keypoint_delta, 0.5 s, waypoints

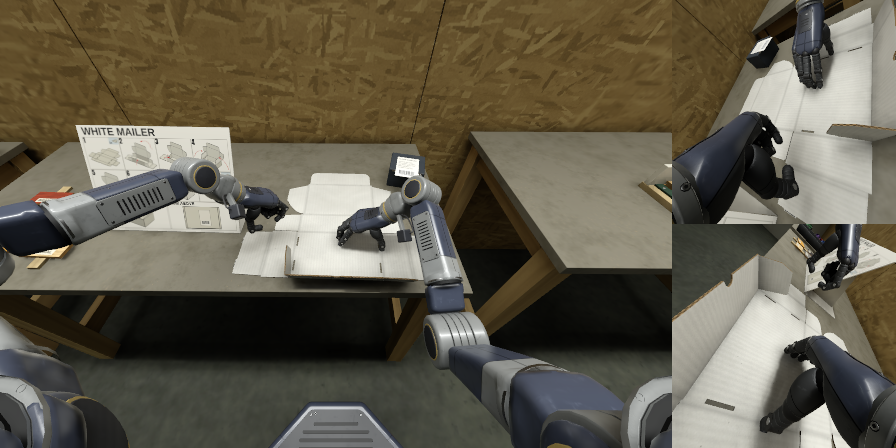R 72 576 442, -3 100 2, -98 -3 18, 96, tips 15 -14 121, 21 105 124, 4 106 125, -13 107 122, -28 103 103. L -178 505 452, -3 100 -1, -77 -3 -64, 22, tips 16 -20 107, 17 -70 108, 6 -44 74, -10 -40 66, -21 -39 59. Base. Head 0 48. Camera 591, 0 74 67, 100 0 0

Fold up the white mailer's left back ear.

R499520500499497495511504491t497506501i500500500m501485503r500500500l500500500 L507534560480495502483502481t500497499i500500500m500500501r500500501l500500500 B500500500
